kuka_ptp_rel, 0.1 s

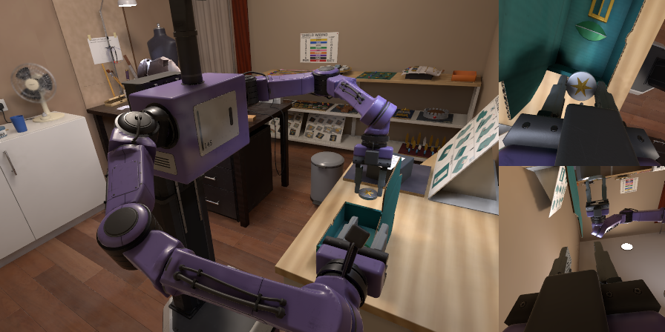R joints 63 47 118 59 10 -96 114, 610 -214 223, 3 100 0, -100 3 -4, 40. L joints 94 37 82 90 -54 -85 -8, 553 95 123, 4 -26 -96, -99 -11 -1, 48. Torso joints 720. Base. Camera 678 -673 573, -50 75 -44, 85 53 -7

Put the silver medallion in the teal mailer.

R: PTP_REL {A1 0.04, A2 0.00, A3 -0.01, A4 0.04, A5 -0.04, A6 0.06, A7 0.03}
L: PTP_REL {A1 -1.28, A2 -2.07, A3 -0.08, A4 -1.76, A5 -0.55, A6 1.05, A7 -2.55}
L: GRIP(32.1)
